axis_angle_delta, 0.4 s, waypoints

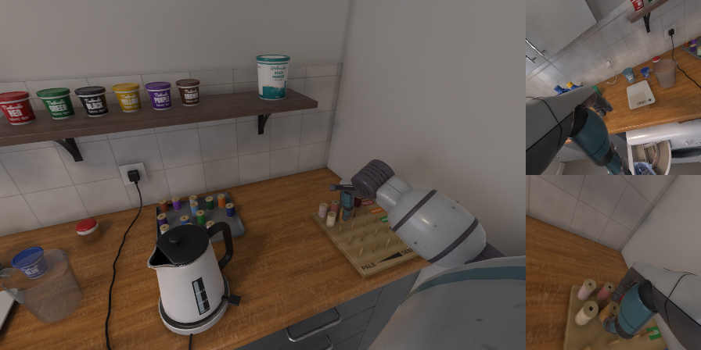R 459 -713 68, 4 -6 -100, 67 -74 7, 21, tips 21 28 154, 22 86 155, 9 54 85. L 447 455 326, 0 0 -100, -100 0 0, 119, tips 21 14 152, 30 -130 154, 6 -130 154. Base. Head -39 32. Camera 119 -57 631, 66 -54 -52, -64 -77 0

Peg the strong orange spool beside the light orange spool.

right position: 2.0 1.6 3.8; rotation: -0.66 -0.74 -0.12 0.4; gripper: 1.9; thumb: 0.0 0.1 0.0; index: 0.0 0.0 0.0; middle: 0.0 0.0 0.7
left position: 0.0 0.0 0.0
base: 0.0 0.0 0.0
head: 0.3 0.1
